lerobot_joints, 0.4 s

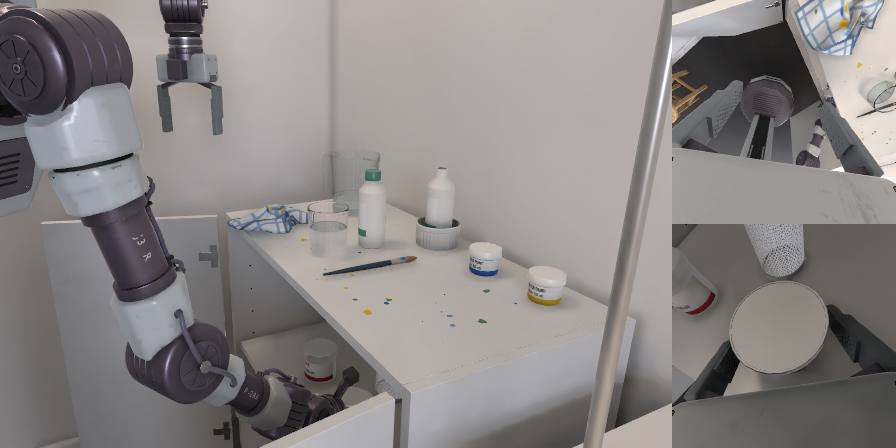R joints 4 8 20 45 -11 5 0, 502 -398 479, 81 -18 -56, -21 -98 0, 104. L joints 119 -8 -111 60 -84 37 155, 556 -32 1032, 0 0 -100, 0 -100 0, 104. Torso joints 664. Camera -360 -640 1176, 90 30 -31, 32 -95 0
{"right_j1.pos": 3.6, "right_j2.pos": 8.4, "right_j3.pos": 20.3, "right_j4.pos": 45.3, "right_j5.pos": -10.9, "right_j6.pos": 4.7, "right_j7.pos": -0.4, "right_grip.pos": 100, "left_j1.pos": 118.8, "left_j2.pos": -7.8, "left_j3.pos": -111.0, "left_j4.pos": 60.0, "left_j5.pos": -83.7, "left_j6.pos": 36.8, "left_j7.pos": 154.5, "left_grip.pos": 100, "t1.pos": 664.2}

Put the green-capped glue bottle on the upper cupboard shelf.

{"right_j1.pos": -1.2, "right_j2.pos": 7.1, "right_j3.pos": 21.0, "right_j4.pos": 54.4, "right_j5.pos": -11.3, "right_j6.pos": 0.7, "right_j7.pos": 0.5, "right_grip.pos": 100, "left_j1.pos": 118.8, "left_j2.pos": -7.6, "left_j3.pos": -110.8, "left_j4.pos": 60.4, "left_j5.pos": -83.7, "left_j6.pos": 36.6, "left_j7.pos": 154.8, "left_grip.pos": 100, "t1.pos": 664.2}
